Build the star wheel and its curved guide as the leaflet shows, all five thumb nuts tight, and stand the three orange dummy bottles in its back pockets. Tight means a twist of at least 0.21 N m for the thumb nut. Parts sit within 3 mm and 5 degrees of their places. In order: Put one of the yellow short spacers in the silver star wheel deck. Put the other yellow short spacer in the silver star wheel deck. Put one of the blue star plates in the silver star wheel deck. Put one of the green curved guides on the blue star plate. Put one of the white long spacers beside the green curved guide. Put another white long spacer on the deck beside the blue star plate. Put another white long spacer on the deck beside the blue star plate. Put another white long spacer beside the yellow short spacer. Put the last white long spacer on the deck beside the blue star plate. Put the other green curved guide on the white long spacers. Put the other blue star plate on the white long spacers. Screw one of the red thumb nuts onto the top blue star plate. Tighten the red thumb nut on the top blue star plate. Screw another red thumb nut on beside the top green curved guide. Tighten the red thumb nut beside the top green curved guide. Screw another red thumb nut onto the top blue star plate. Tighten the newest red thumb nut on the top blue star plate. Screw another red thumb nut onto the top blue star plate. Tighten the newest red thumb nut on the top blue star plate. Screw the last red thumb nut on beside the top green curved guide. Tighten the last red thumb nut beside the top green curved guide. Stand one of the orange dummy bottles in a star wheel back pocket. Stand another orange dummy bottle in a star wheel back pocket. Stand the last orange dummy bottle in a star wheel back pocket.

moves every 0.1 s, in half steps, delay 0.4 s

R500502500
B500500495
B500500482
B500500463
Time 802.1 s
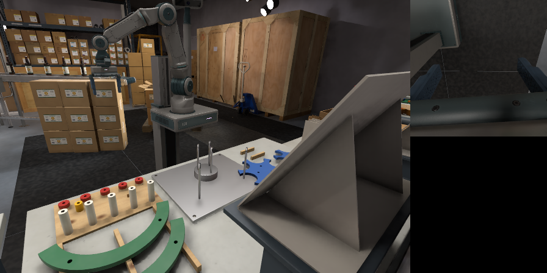C521 R376545516501600500425501433110e448450550

R499508502 B500500445
B500500433
R499508502 B500500428
R499508502 B500500429
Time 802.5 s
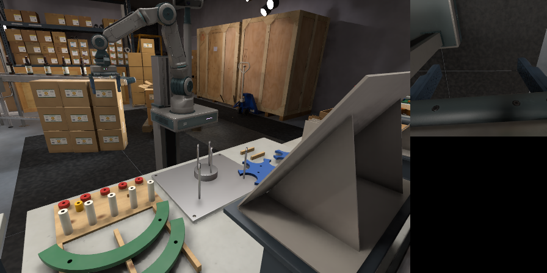C521 R374545518501600500424501435110e447450550

B500500436
B500500447
R501508498 B500500463
B500500482
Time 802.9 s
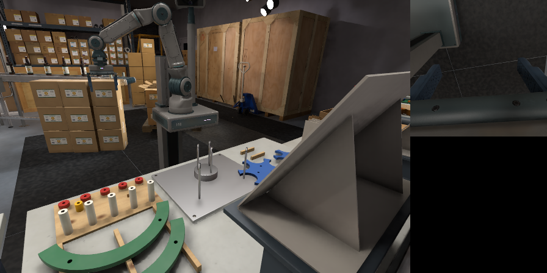C521 R364545534501600500413501450110e442450552

B506500496
R501508498 B518500502
B533500502
B546500501
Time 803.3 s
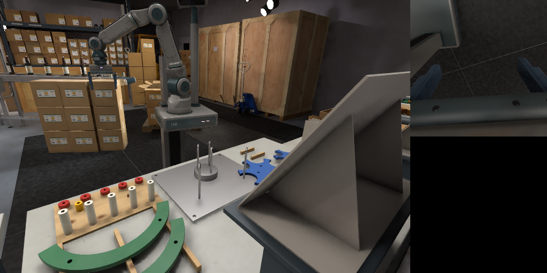C521 R358545547501600500407501463110e437450554

B556500500
B563500500
B565500500
B562500500
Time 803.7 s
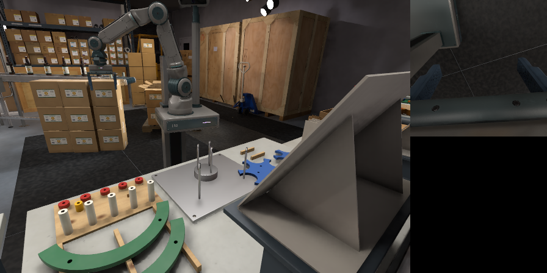C521 R361545539501600500407501463110e439450548

B554500500
B543500500
B530500500
B515500500
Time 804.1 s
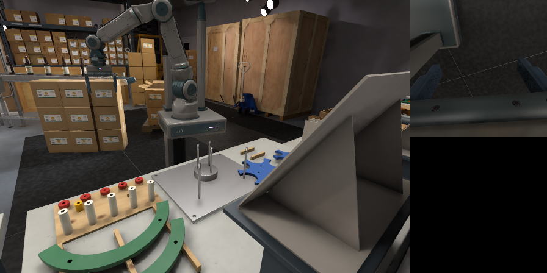C521 R370545515501600500407501463110e448450526

hold
hold
hold
hold
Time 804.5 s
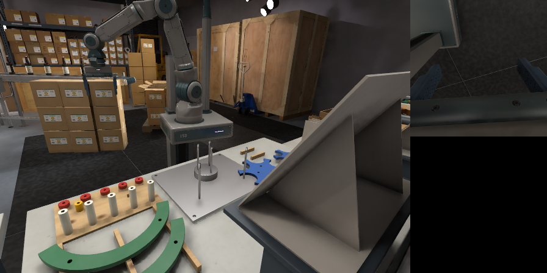C521 R376545500501600500407501463110e455450509

hold
hold
R505494493502504501460
R510488482504508502460
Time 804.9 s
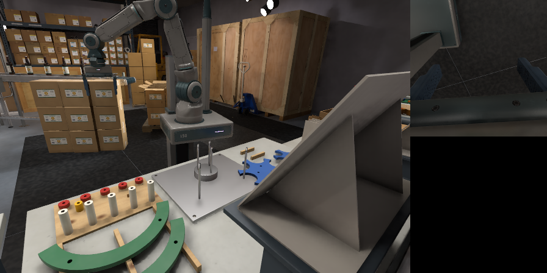C521 R376545500501600500407501463110e455450508

R523498460506514502460
R537520438507520503474
R551538415510528502500
R558552403512534503500
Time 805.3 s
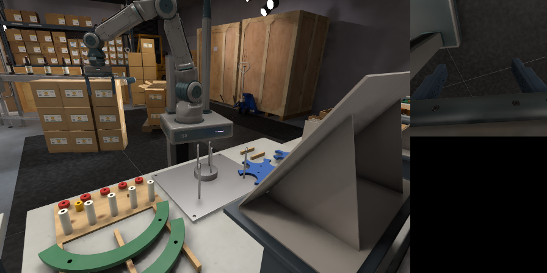C521 R377543499501600501407501464078e456450508

R560560399514536502500
R561564397514536502500
R562564400515536500500
R564564401515536500500
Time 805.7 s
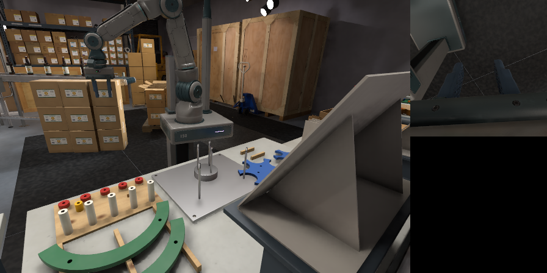C521 R385546486499600507402501479044e460449507

R564564399513536499500
R564564399513536499500
R564564399512538497500
R564564399513536495500
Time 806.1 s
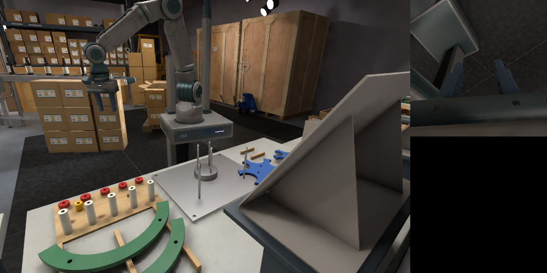C521 R397558466502598518400501505044e460452495

R564564399513536495500
R564564399513536495500
R567566398512536492500
R564570401512536492500
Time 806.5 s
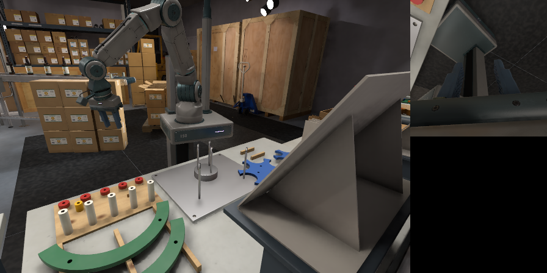C521 R410569445508596527405500530044e460460476

R561578406510536491500
R556586413510536491500
R545590430508532490500
R532588450506528492500
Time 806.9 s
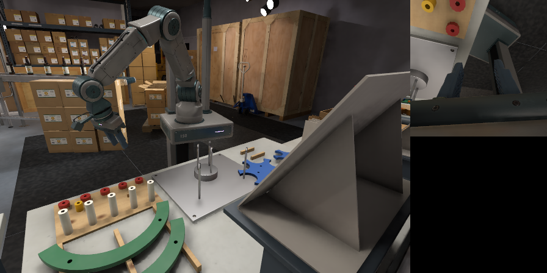C521 R423581425520592533415500553044e461473458

R517570475503520493500
R507548490502512496500
R499528497501506498500
hold
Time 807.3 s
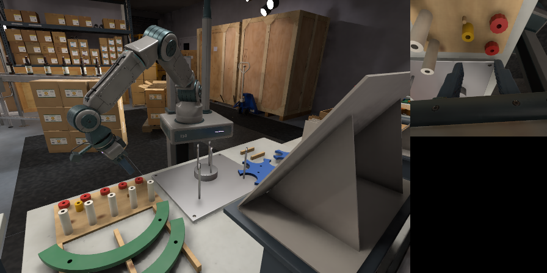C521 R433596409533588534430499571044e459490444

hold
R500506500
hold
hold
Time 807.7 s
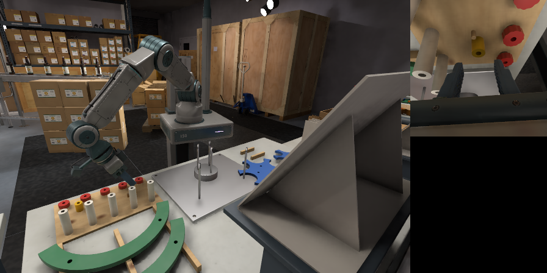C521 R435604406538586533436499577044e456498440

hold
R500512500
R500514500
hold
R499510502
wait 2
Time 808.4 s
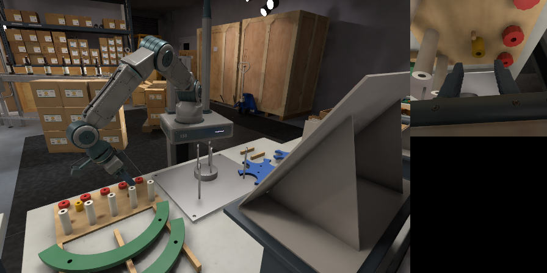C521 R435604406538587532436500577044e456498440

R505516504
R510528507501500498500e506512492
R510544507
R507552505
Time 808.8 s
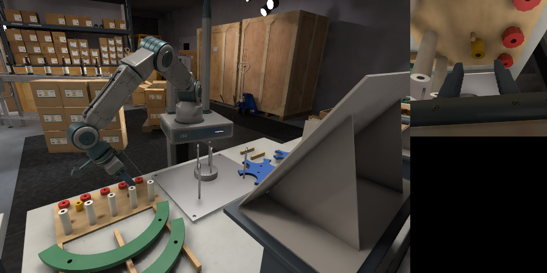C521 R435605406538587532436500577044e456499440

R501550503
R501540503
R500526500
hold
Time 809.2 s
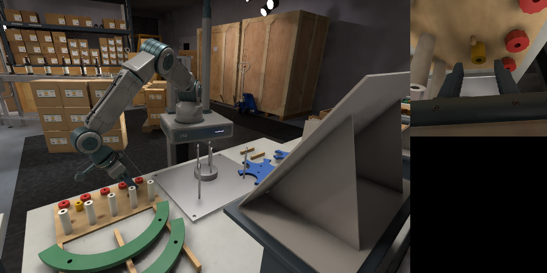C521 R436610407539586533436500577044e457501439

hold
R500508500501500498460
R500508500501500498460
R500508500500500500460
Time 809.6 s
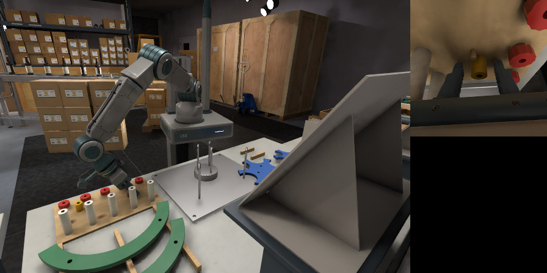C521 R436615408539586533436500577044e456505437

R501506498499500502479
hold
R500508500
hold
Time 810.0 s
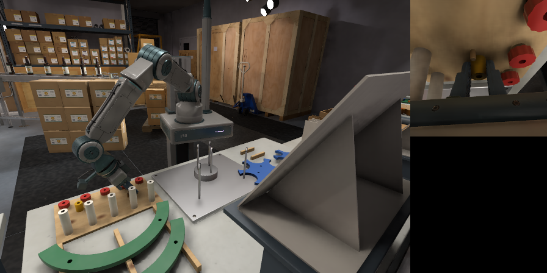C521 R436615408540586533436500577020e455505437

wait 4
R500498500
R500486500
R500470500
R502458501
R512442498
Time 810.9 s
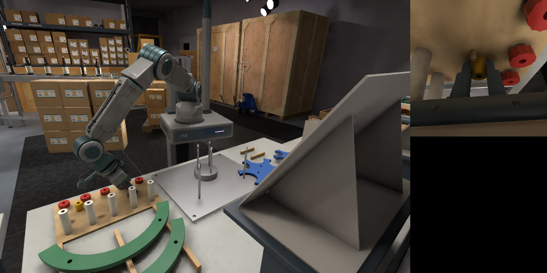C521 R437615408539586533436500577020e456505437

R527432498
R554426495
R579428492
R600434490
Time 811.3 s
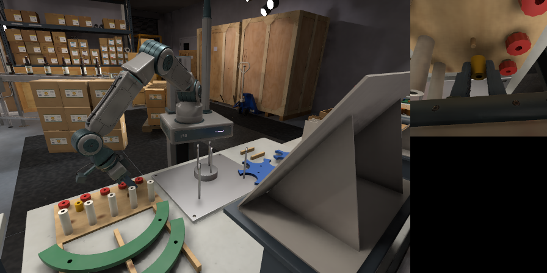C521 R437609408539586533436500577020e457500439

R607444489
R609450488
R611456488
R614460487
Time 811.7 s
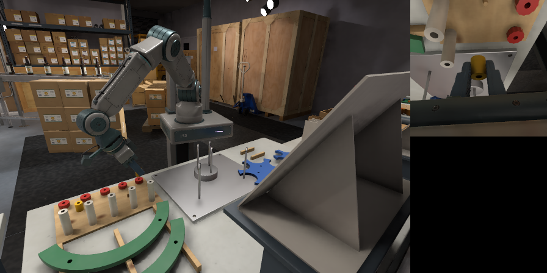C521 R446593407539586532436500577020e464489444

R614464487
R609472488
R598484489e548492514
R575506492e538502503
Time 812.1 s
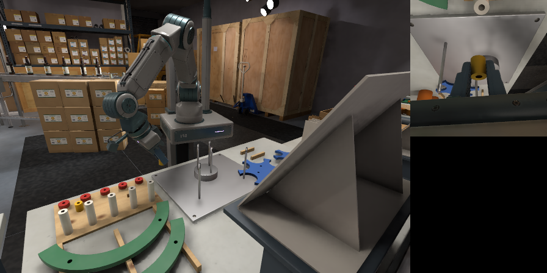C521 R468581404538586533436500577020e476479450

R550524495
R521528496500500500500
R507522499
hold
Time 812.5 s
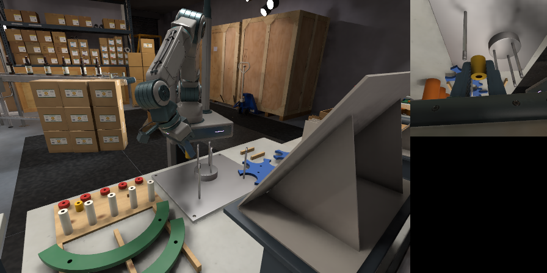C521 R490574402538586533436499576020e486475454

hold
hold
hold
R499512502
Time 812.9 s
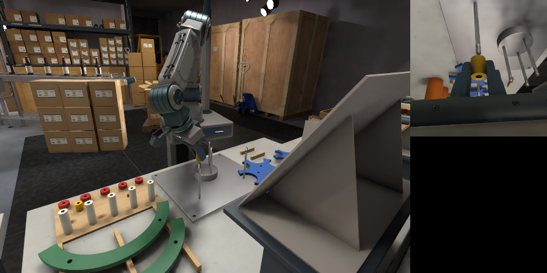C521 R497576401538586533436499576020e489477453

R500516504499500497500
R500518504
R499518502
R500520500
R500520500
R500518500
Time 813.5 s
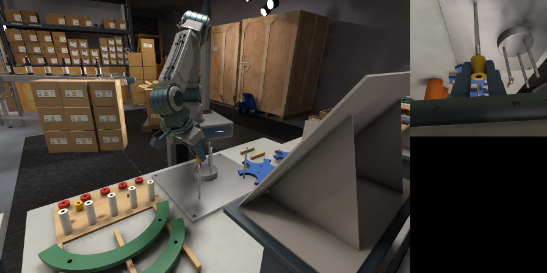C521 R497577401539586533436500576020e489477452

R500518500
R500520500
R500520500
R500520500
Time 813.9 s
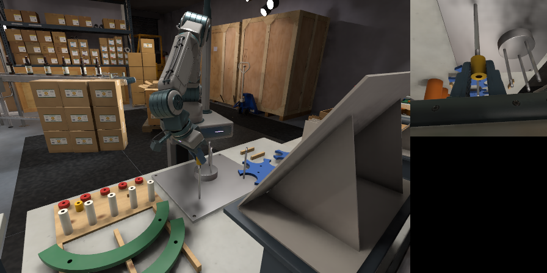C521 R497580401539586533436500576020e489478452

R500518500
R498520499
R498518499
R500514500
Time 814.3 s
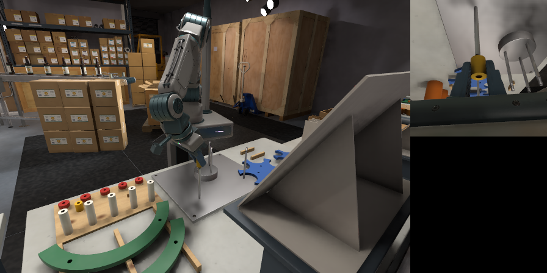C521 R497582401539586533436500576020e489479451

R500510500
hold
hold
R500518500
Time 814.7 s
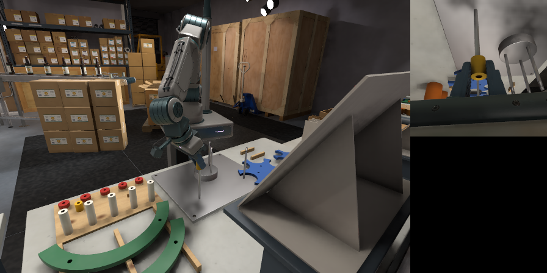C521 R496584401539586533435500576020e489480450

R500530500
R500548500
R500560500
R500566500
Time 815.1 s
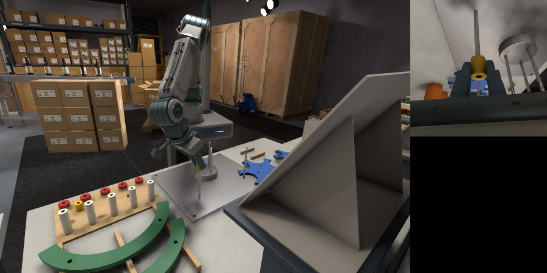C521 R496585401539586533436500576020e489480450

R500568500
R500568500
R500568500
R501566498
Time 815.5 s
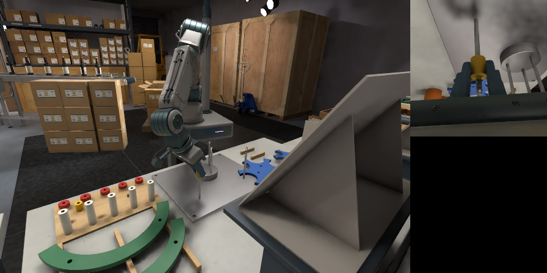C521 R497593401539586533436500576020e489484447

R500564500
R500554500
R500540500
R500524500
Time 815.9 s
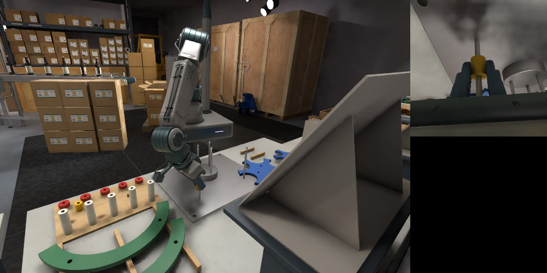C521 R497605401539586533436500576020e488491442

hold
hold
hold
R500508500500500500520
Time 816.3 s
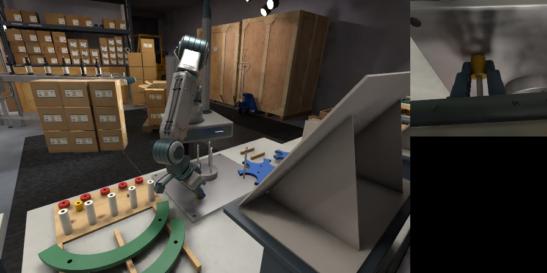C521 R497614401539586533436500576020e488497438

hold
hold
hold
hold
hold
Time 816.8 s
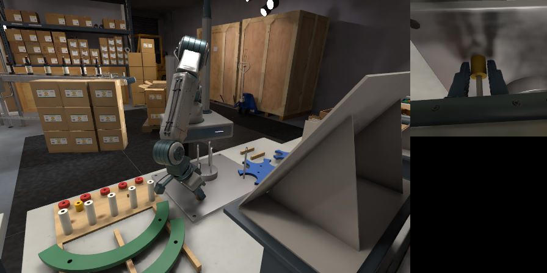C521 R497614401539586533436500577039e488497438

R496502498
R493492495
R487480490
R480468485500502500504
R466450477500516500500
R450436468500532500500
R423434467500544500500
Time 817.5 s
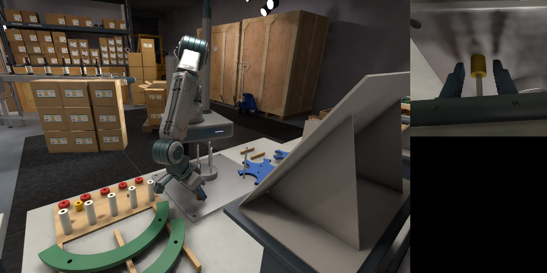C521 R496613401539586533436500577040e487497438

R397444467500550500500
R380462471500554500500e443484511
R371480476500554500500
R369494482500554500500
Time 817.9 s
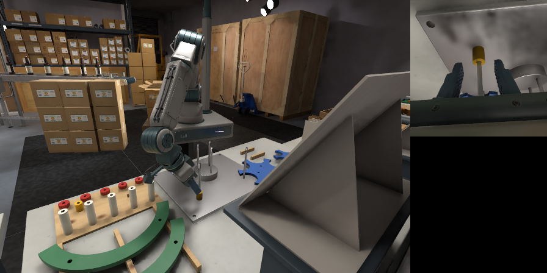C521 R490602397543586528444500583044e484491441

R365504484500554500500
R363510486500554500500
R363512486500552500500
R362512487500552500500
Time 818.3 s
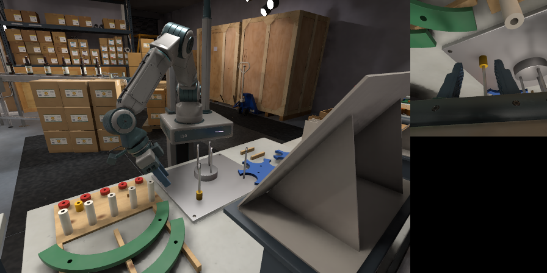C521 R467592391549586511477500597044e472487444

R364516488500554500500
R364526488500554500500
R369536486500552500500
R390554488500548500500
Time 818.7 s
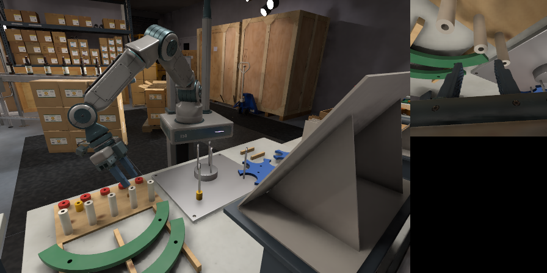C521 R439592388550586493515500599044e458490444

R419566492500542500500e462548493
R455564494499530502500e481538490
R480550496499518502500
R496530498
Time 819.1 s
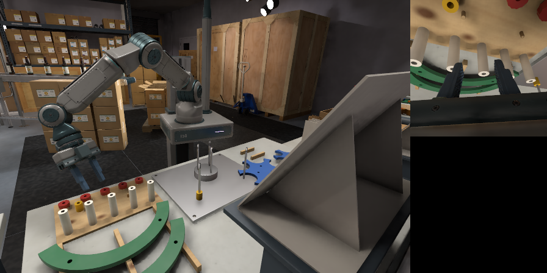C521 R412595385545586476550499587044e444497445

R500514500500504500500
hold
hold
hold
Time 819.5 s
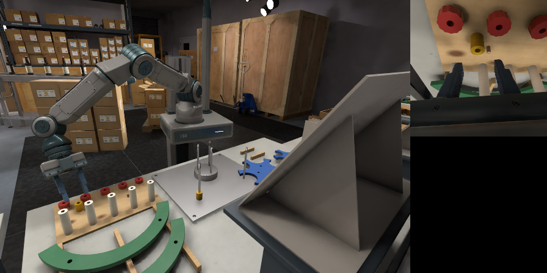C521 R400606384538586467568499574044e438505444

R500516500499500502500
R501528503
R501540503
R499548502498500499500
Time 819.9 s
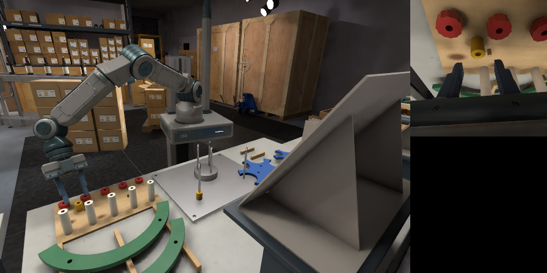C521 R400606384538586466569499572044e438505444

R500544500
R500534500
R501520498
R500514500
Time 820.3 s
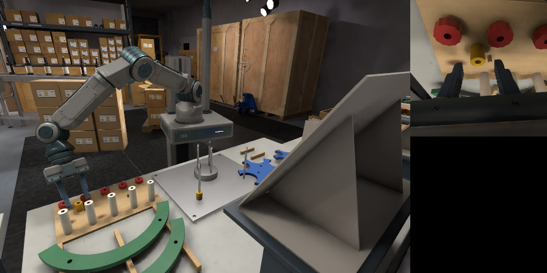C521 R400611384537586466569499572044e438507443

R500508500
R502508501500500500460
R500506500500500500460
R500508500500500500473
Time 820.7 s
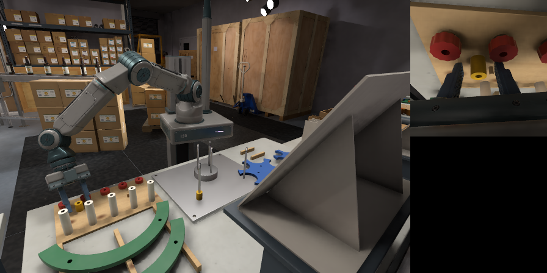C521 R400616384537586465569500572044e436511443

hold
hold
hold
R500498500
